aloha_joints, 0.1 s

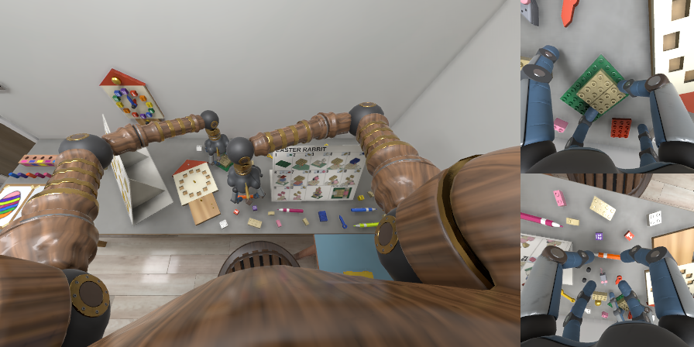R joints 31 71 -105 130 66 -91 55, 418 -9 156, 0 0 -100, 69 72 0, 72, tips 0 -46 179, 46 0 179, 0 46 178, -46 0 179. L joints 29 72 -108 83 76 -71 15, 697 99 27, -3 -2 -100, -73 68 1, 57, tips 0 39 177, 115 0 177, 1 -38 177, -115 0 177. Torso joints 387. Base. Camera 102 -12 854, 48 -9 -87, -18 -98 0
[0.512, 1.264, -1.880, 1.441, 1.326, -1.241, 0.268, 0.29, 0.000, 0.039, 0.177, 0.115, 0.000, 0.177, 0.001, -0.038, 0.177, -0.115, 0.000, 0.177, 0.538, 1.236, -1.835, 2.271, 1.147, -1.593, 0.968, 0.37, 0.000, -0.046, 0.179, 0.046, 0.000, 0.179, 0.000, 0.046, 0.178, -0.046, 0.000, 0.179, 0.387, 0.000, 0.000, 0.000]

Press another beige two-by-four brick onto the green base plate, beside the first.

[0.523, 1.259, -1.883, 1.455, 1.313, -1.227, 0.271, 0.23, 0.000, 0.039, 0.176, 0.115, 0.000, 0.177, 0.001, -0.038, 0.175, -0.115, 0.000, 0.177, 0.537, 1.236, -1.837, 2.276, 1.144, -1.595, 0.974, 0.37, 0.000, -0.046, 0.179, 0.046, 0.000, 0.179, 0.000, 0.046, 0.178, -0.046, 0.000, 0.178, 0.387, 0.000, 0.000, 0.000]
